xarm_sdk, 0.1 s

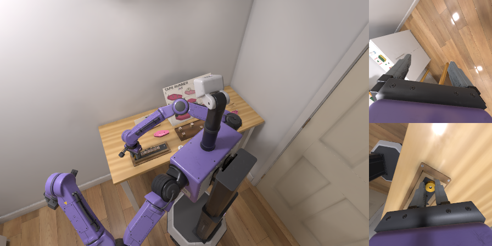R 458 162 48, 0 0 -100, 94 33 0, 24. L 358 589 285, 26 31 -91, -88 -32 -36, 94. Base. Camera -181 445 1142, 42 -50 -76, -73 -68 4
right.set_servo_cartesian([458.2, 161.5, 47.8, -179.8, 0.0, 109.6])
right.set_gripper_position(221)
left.set_servo_cartesian([358.4, 589.2, 285.0, -158.5, 10.8, -65.7])
left.set_gripper_position(850)
base.move(0.0, 0.0, 0.0)

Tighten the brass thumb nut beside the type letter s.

right.set_servo_cartesian([458.5, 160.6, 47.8, -179.8, -0.1, 109.7])
right.set_gripper_position(357)
left.set_servo_cartesian([358.7, 588.8, 285.1, -158.5, 10.8, -65.7])
base.move(-0.1, 0.0, 0.0)
